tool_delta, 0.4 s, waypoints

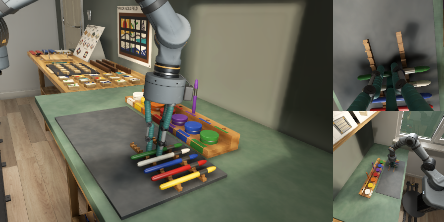R -11 329 608, -9 99 -5, 44 8 89, 20. Base. Camera 1158, 2 34 94, 100 -5 0

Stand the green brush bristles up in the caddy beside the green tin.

R500500498499499499480 B500500500
